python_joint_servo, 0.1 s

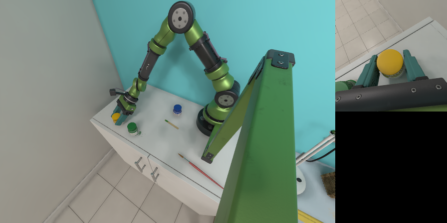R joints -6 38 12 114 89 34 29, 431 255 40, 30 68 -67, 92 -40 0, 49. Camera 19 434 542, 33 -55 -77, -86 -51 0
arm.servo_j([-0.105, 0.663, 0.213, 1.996, 1.551, 0.591, 0.499])
arm.gripper.move(0.049)

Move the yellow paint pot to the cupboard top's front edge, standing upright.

arm.servo_j([-0.106, 0.686, 0.213, 1.994, 1.587, 0.591, 0.455])
arm.gripper.move(0.039)
